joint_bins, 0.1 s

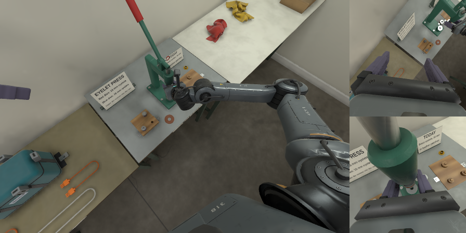R joints 50 50 -71 115 -29 -67 -73, 578 -198 161, 80 -7 -59, -9 -100 0, 46. L joints 136 45 -117 91 -70 33 -85, 571 248 470, 29 -31 -91, -72 -69 1, 94. Torso joints 461. Base. Camera 209 -27 749, 32 -18 -93, -48 -88 0

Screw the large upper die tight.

118 107 141 115 141 91 126 125 127 128 128 129 129 127 129 255 130 128 128 128
